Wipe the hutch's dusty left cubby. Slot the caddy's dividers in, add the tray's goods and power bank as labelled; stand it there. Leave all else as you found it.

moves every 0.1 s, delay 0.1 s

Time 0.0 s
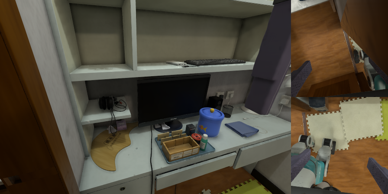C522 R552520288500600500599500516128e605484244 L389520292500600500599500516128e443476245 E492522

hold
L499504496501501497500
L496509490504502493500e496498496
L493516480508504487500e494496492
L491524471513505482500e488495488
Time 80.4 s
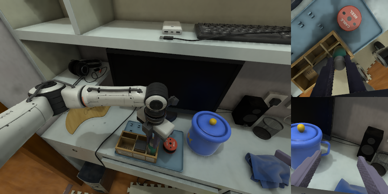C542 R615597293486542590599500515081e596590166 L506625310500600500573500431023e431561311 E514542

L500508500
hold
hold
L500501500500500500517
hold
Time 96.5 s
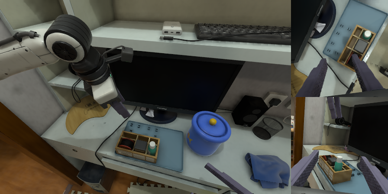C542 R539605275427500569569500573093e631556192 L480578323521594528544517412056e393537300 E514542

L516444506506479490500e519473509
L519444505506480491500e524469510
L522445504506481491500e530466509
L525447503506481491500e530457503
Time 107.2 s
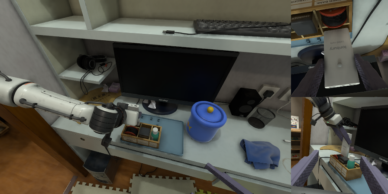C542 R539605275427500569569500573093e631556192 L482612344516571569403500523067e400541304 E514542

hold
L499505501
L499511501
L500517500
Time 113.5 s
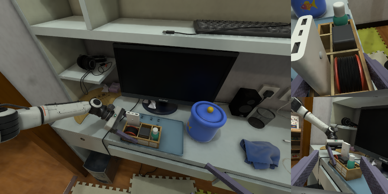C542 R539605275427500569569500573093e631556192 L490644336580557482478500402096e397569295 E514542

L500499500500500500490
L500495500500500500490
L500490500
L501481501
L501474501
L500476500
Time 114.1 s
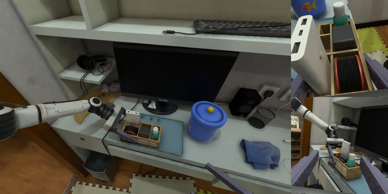C542 R539605275427500569569500573093e631556191 L490639336579558482478500402096e395565295 E514542

L500483500
L500491500
hold
hold
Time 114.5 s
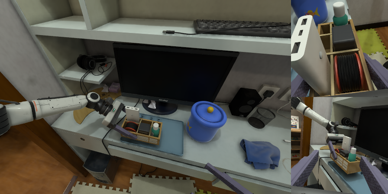C542 R539605275427500569569500573093e631556191 L490634336579558482478500402096e394564295 E514542

hold
L498491499
L495482499e492489498
L487469500500497499500e483480494
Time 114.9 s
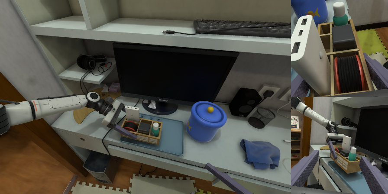C542 R539605275427500569569500573093e631556191 L490632336579558482478500402096e392562294 E514542

L479461499500494499500
L473454500500490498500
L468452500499488498500
L466451502499487499500
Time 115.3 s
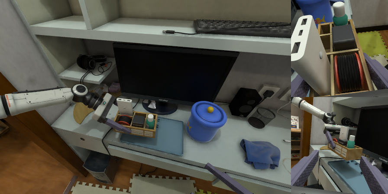C542 R539605275427500569569500573093e631556191 L480615336581558492490500400096e379551283 E514542

L466451501500487499500
L467451502500487498500
L467451503500487498500
L468450504500486499500
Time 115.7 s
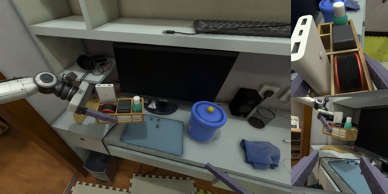C542 R539605275427500569569500573093e631556191 L465594336582557509511500401096e368542266 E514542

L468450504500486499500
L468449505500486499500
L468449506500486499500
L469449506500486499500
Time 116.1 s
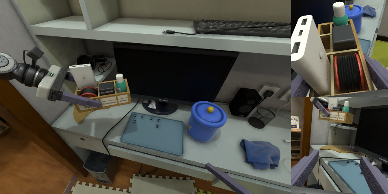C542 R539605275427500569569500573093e631556191 L452576338578557525530500405096e364537255 E514542

L470448507501486499500e496500483
L469447507501486499500
L469448508501486498500
L469448508501485498500
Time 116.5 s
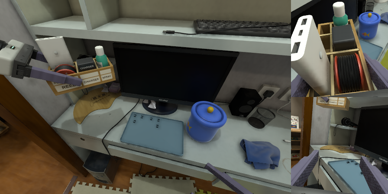C542 R539605275427500569569500573093e631556191 L437551340570558543553499415096e363536245 E514542

L469447508501485499500
L468447508501486499500
L468448510501485499500
L467453520501481499500
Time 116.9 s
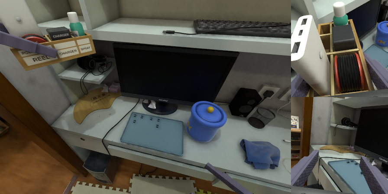C542 R539605275427500569569500573093e631556191 L424532343560558555568499427096e363536247 E514542

L466460532502477499500
L468474545501475499500
L473485554501474499500
L483492559502479499500
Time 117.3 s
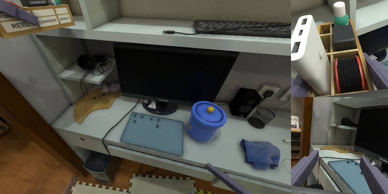C542 R539605275427500569569500573093e631556192 L408516358535559573591499458096e368534266 E514542

L492495560502485500500e520493538
L502498560502491500500
L510499559
L515502558
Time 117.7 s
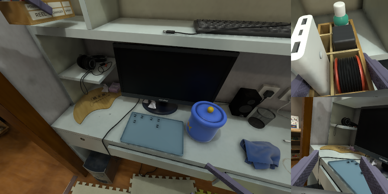C542 R539605275427500569569500573093e631556191 L405515383520558579597498477096e378531284 E514542

L516502557
L515501554
L514501549
L510506534
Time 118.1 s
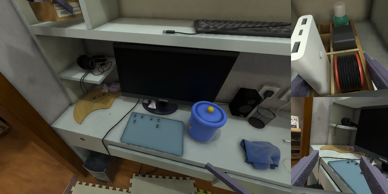C542 R539605275427500569569500573093e631556191 L410517405520558578597497477096e390527295 E514542

L506510518
L502511507
L502509501
L502504499501500501500
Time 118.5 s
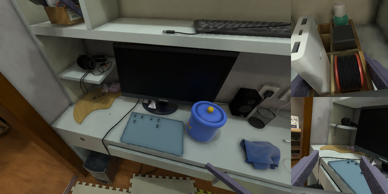C542 R539605275427500569569500573093e631556191 L412522415520557579597498477096e396528300 E514542

L502502499
hold
hold
L500498499
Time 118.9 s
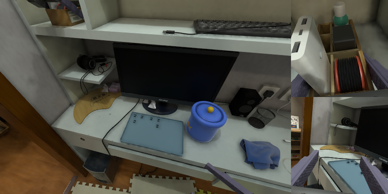C542 R539605275427500569569500573093e631556192 L412523415519557580597500477096e395528300 E514542

hold
hold
L500498499500500500500
L500500500500500501526
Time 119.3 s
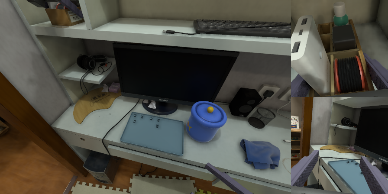C542 R539605275427500569569500573093e631556191 L412523415519557580597500477096e395528300 E514542

hold
L500500500500500500500
hold
hold
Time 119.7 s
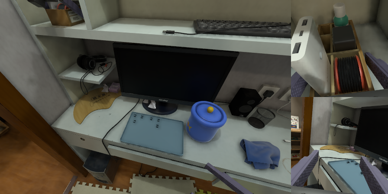C542 R539605275427500569569500573093e631556192 L412522415519557580597500477122e395528300 E514542

hold
L500501498
L499501492
L496500484
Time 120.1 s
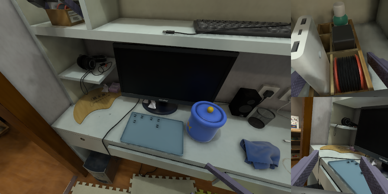C542 R539605275427500569569500573093e631556192 L412523414519557580597500477122e394529299 E514542

L493497474
L492493466
L491493462
L491491461
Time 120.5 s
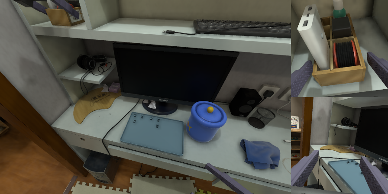C542 R539605275427500569569500573093e631556192 L409520400518557580597501478122e384532291 E514542

L491490459500501499500
L492486458501501499500
L495480456503500499500
L498475457504500498500
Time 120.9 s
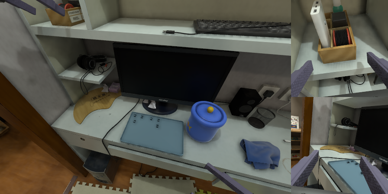C542 R539605275427500569569500573093e631556192 L406514381519554582597500478122e375534279 E514542

L499475460504501498500
L499477467504501499500
L499484477503500499500
L500491487502500499500
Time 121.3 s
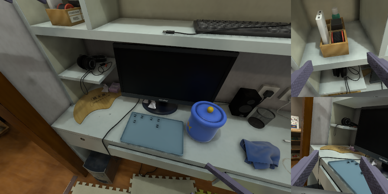C542 R539605275427500569569500573093e631556192 L405505367520548585597500478122e370533272 E514542

L501496495
hold
hold
hold
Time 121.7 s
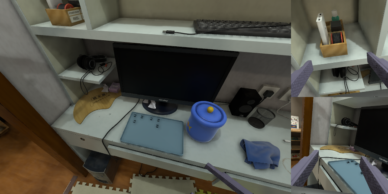C542 R539605275427500569569500573093e631556192 L406504366520547586597500478122e370533271 E514542

hold
hold
hold
hold
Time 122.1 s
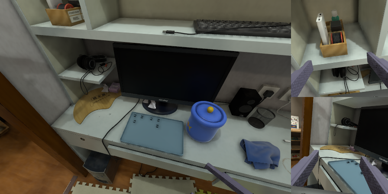C542 R539605275427500569569500573093e631556192 L406504366520547586597500477122e370533271 E514542

hold
hold
hold
hold
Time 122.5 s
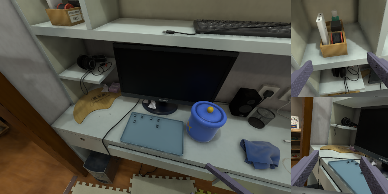C542 R539605275427500569569500573093e631556192 L406504366520547586597500477122e370533271 E514542

done
